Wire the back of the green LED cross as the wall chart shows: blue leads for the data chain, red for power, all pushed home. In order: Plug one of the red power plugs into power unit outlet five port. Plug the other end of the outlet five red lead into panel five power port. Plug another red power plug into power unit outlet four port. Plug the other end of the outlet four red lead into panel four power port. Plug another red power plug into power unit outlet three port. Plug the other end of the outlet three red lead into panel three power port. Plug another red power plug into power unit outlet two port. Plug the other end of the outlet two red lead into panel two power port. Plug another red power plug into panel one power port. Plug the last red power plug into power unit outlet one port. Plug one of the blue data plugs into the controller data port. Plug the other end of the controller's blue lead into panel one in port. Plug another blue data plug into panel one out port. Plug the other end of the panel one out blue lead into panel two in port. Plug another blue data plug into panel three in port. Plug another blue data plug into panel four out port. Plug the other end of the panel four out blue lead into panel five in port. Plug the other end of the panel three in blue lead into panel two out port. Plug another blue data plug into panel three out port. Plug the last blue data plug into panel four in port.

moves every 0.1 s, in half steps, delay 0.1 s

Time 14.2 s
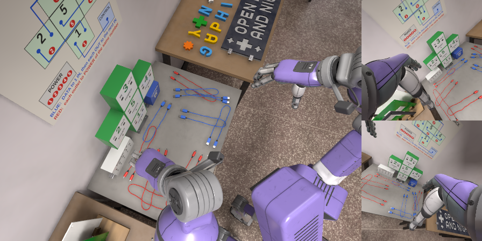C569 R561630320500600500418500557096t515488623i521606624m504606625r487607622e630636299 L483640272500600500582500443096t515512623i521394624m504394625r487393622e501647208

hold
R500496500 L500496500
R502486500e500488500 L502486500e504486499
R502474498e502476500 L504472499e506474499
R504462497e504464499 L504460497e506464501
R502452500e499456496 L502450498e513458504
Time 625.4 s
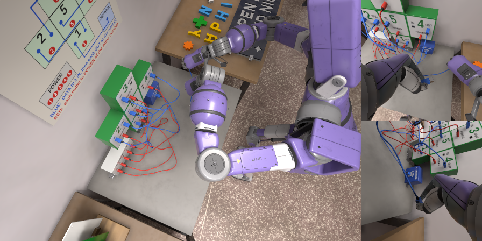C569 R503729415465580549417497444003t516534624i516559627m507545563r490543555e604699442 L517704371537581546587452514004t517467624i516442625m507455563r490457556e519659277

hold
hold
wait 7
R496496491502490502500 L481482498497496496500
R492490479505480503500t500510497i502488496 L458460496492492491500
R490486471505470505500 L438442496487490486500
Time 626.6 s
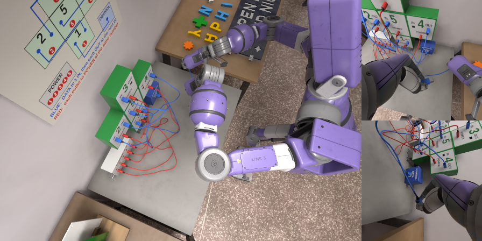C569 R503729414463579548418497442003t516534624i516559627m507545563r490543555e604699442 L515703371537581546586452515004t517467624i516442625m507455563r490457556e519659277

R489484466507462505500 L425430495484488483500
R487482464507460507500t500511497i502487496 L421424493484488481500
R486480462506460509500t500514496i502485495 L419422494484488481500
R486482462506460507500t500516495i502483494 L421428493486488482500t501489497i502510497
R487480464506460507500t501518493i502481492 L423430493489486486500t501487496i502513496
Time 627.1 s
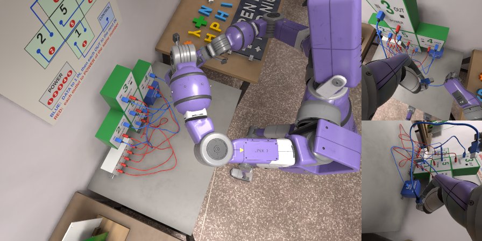C569 R499724404445574538441498419003t515534624i517559626m507545563r490543555e602695444 L497685369546580540576442530004t517467624i516442625m507455563r490457556e519649288

R486476460504462509500t502520493i503479491 L436442486491480496500t501485495i502515494
R487472458504464511500t503522492i504477490 L453456479493472507500t501484494i503517493e510466518
R489468453504466511500t503519493i504480492 L469476469495464524500t501482493i503519492e503474473
R490466451504468509500t502512496i502487495 L482490463493458534500t501488496i502512496e501480447
R489464447502470510500t502510497i499489496 L491500463492456540500t500491497i501509497e501488445
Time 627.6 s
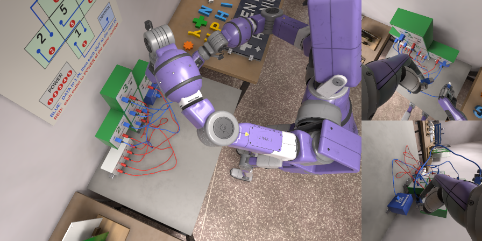C569 R495718393429567521471498404002t514535624i519558626m507545563r490543555e598689444 L482672365537582543567445549003t517467624i516443625m507455563r490457556e522640296

R490462449502470510500 L493500465490456543500e505484454
R490462451500470510500 L493502467488458541500
R488462451500470512500 L492500469486460540500t501490497i502510496
R488464451500470512500 L492504469484460540500t501491498i502509497
R488464451500470510500 L492502471483462538500t501490497i502510496
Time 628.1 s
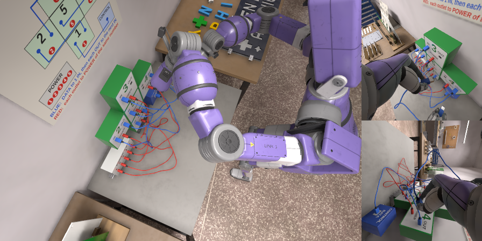C569 R492708379420559501498498400003t515534624i517559626m507545563r490543555e591686441 L478672355487591539558475578004t517467624i516442625m507455563r490457556e523636287

R489466455500472510500 L489504476482468534500i501510497e509476523
R490468459498474511500 L482506481482472530500e509476535
R492478471499482506500 L468510494484480522500e504492542
R495490485498490502500 L455516507490488512500t500491498i502510497e499510543
L446518517e498514541
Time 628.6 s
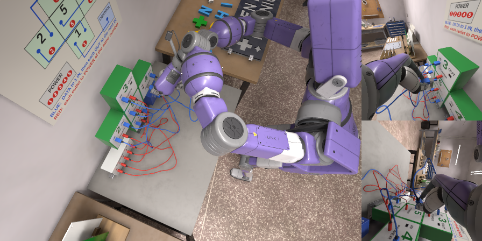C569 R489699367417552481521499402003t515534624i517559626m507545563r490543555e584686436 L472674349453587517537502593003t517467624i516442626m507455563r490457556e524632293

R500500498 L445518521t500489497i502512496
L457512519t501486496i502514495
L472508512t501484495i502516494
L485504507t501486496i502513495
Lt500491497i501509497
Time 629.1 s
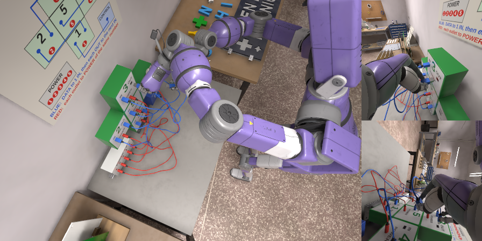C569 R489698366417552479523498403003t515534624i517559626m507545563r490543555e583686436 L460677353451586515535504593003t517467624i516442626m507455563r490457556e524636302

Rt503511497
hold
hold
hold
hold
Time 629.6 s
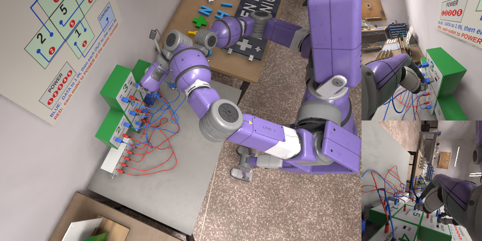C569 R489698366417552480523498403003t516534624i517559626m507545563r490543555e583686436 L459677353451586515535504593004t517467624i516442626m507455563r490457556e524637303

L495500503502502500500
L489498504505502497500
L489498504504502497500
L492500502
L494500501
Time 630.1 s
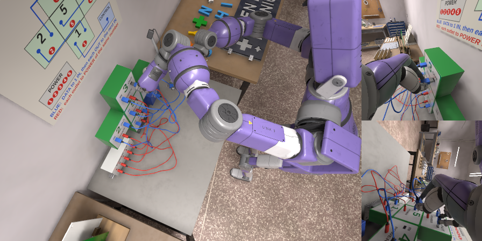C569 R489698366417552480523498403003t516534624i517559626m507545563r490543555e583686436 L458677354452586517536501593004t517467624i516442626m507455563r490457556e524637303

hold
L501500504
L502502508
L497500505
L494500501
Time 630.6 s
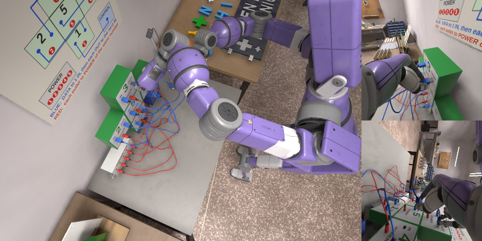C569 R489698366417552480523498403003t516534624i517559626m507545563r490543555e583686436 L457677355452586517537502593004t517467624i516442626m507455563r490457556e524637304

L494500499t501489497i502512496
Lt501487496i502514495
Lt502485495i503516494
Lt502483494i503518493
Lt503477492i504523490
L496500501504500501500t504471487i506530485
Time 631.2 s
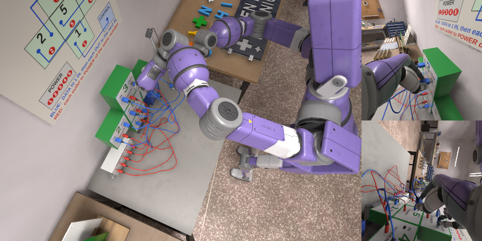C569 R489698366417552480523498403003t516534624i517559626m507545563r490543555e583686436 L456677355452586517537502593003t516467624i516442626m507455563r490457556e524638304

L494500501t504470487i506530484
L489500506504492499500i505532483
L484500511502484500500
L482502514500480500500
L482502514500480500500t507470487
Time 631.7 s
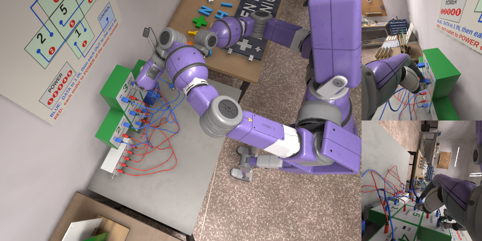C569 R489698366417552480523498403003t516534624i517559626m507545563r490543555e583686436 L455677355451586516531500595002t514466624i516442625m507455563r490457556e524639308

L482502514500482502500
L482504514500486502500t506471487
L484504509500498502500
L483502506500508502500
L484504503502514502500
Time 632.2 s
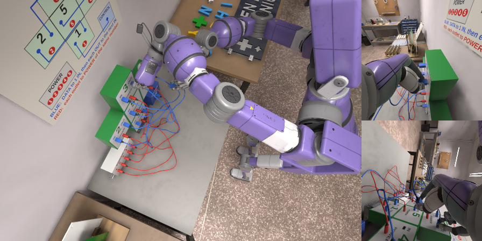C569 R490698366417552480523499403003t516534624i517559626m507545563r490543555e583686436 L454676357450586509518500598000t509463622i516441626m507455563r490457556e527641318

Rt500511497i501489497 L486506501502514502500
L487508505500506502500
L489508508500494502500
hold
L487506509
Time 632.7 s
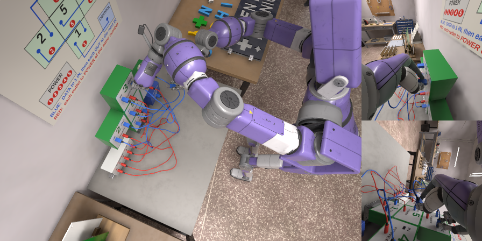C569 R489698366417552480523499403003t515534624i516559627m507545563r490543555e583686436 L453676356450586512523500597000t508462622i516441626m507455563r490457556e526641315

hold
hold
L486506509500494500500t511472487i507534482
L484508511500488500500i507535481
R495502503500500500500 L486508513500486502500
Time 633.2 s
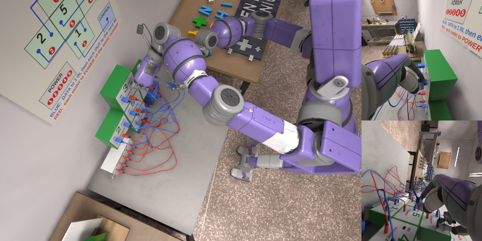C569 R489698366417552480523499403003t515534624i516559627m507545563r490543555e583686436 L453676356450586510519499598000t507462622i516441626m507455563r490457556e527641318

L488508513500490502500t512472487
L487506509500500502500
L487506507500510502500
L484506503500516502500
L484508503500514500500
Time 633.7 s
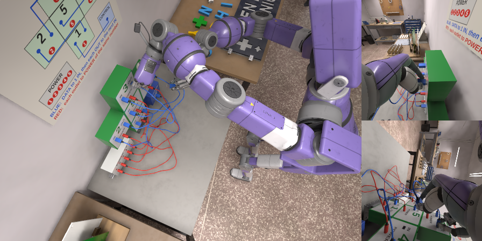C569 R489698366417552480523499403003t515534624i516559627m507545563r490543555e583686436 L453676357449586507514500599000t505460621i515440626m507455563r490457556e528643322

L487510505502506500500
L487512507502496500500
L487510509500494502500
L487508509
L487508507
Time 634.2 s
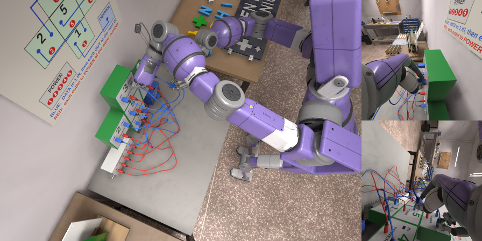C569 R489698366417552480523499403003t515534624i516559627m507545563r490543555e583686436 L453676357449586508515500599000t505460621i515440626m507455563r490457556e528643321

hold
hold
Lt507486496i503520493
Lt500501500i500501500
Li500499500
Lt501502500i500499499
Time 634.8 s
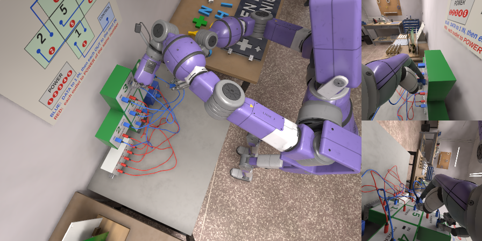C569 R489698366417552480523499403003t515534624i516559627m507545563r490543555e583686436 L452676357449586508515500599000t504460621i515439626m507455563r490457556e528643322

Lt501502500i500499499
Lt501503500i500498499
Lt505509502i500495500m500501504r500501504
Lt508508503i500496500r500502506
Lt508506503i500498500m500502505r500503507
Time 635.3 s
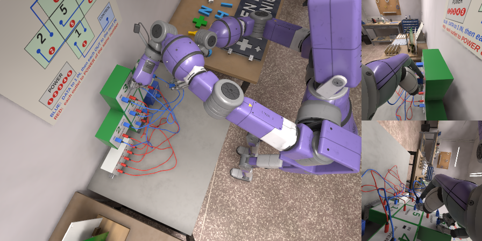C569 R489698366417552480523499403003t515534624i516559627m507545563r490543555e583686436 L451677358449585509516500599006t505466621i515435626m507456564r490458556e528643322

Lt507504502i500501500m500500506r500501505
Lt508504502r500500504
Lt509505502m500500503
L498498500500504500500t511506502m499500502r500500502
L504494497500510500500m499500502
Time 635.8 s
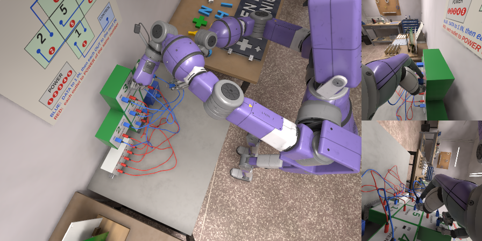C569 R489698366417552480523499403003t515534624i516559627m507545563r490543555e583686436 L452677357449586508516500599009t509469623i515433626m507457571r490460565e528643322

L507492494502514500500t512507501
L509492494502514500500t511506501m500499502
L509492494500514500500
L509490494500516500500t506502500
L511490492500516500500t503500500
